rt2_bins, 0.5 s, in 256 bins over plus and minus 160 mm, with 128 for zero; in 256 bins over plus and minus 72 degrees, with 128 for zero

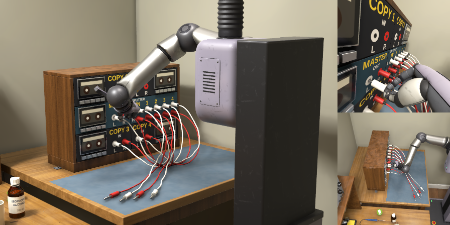R 588 -75 970, 64 -14 -76, 4 -98 21, 0, tips 13 32 104, 15 47 105, 5 37 60, -9 34 53. Base. Camera -802 1023 1334, 71 -68 -19, -69 -72 0

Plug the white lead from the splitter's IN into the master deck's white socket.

0 145 128 129 128 128 128 255 128 128 128 128 128 128 128 128 125 128 128 127 128 128 128
